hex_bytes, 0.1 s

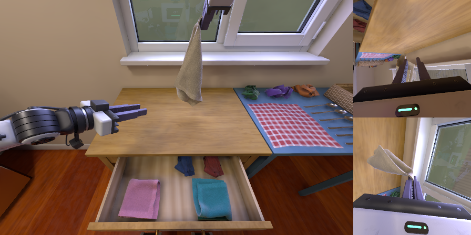R 87 62 476, 0 67 74, 0 -74 67, 3. L -138 304 346, 59 42 69, -76 1 65, 30. Base. Head 0 45. Camera 1290, 0 71 71, 100 0 0

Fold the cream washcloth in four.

800800800800800800FA6800800800800800800C40800800800800800
